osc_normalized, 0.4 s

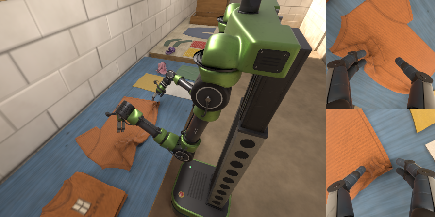R 532 -285 881, 40 -8 -91, -31 -95 -5, 69, tips 0 -44 145, 12 42 147, -12 42 146. L 570 168 991, 32 2 -95, 59 -79 18, 66, tips 0 42 146, 12 -40 147, -12 -40 147. Base. Camera 54 693 1725, 30 -69 -67, -93 -38 -2

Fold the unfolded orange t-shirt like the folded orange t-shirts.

[-0.030, -0.028, -0.007, 0.062, 0.197, -0.358, -0.11, 0.000, 0.000, 0.000, 0.000, 0.000, 0.000, 0.000, 0.000, 0.000, 0.032, 0.058, -0.154, -0.055, 0.133, 0.193, 0.32, 0.000, -0.047, -0.003, 0.000, 0.037, 0.000, 0.000, 0.036, 0.000, 0.000, 0.000, 0.000]
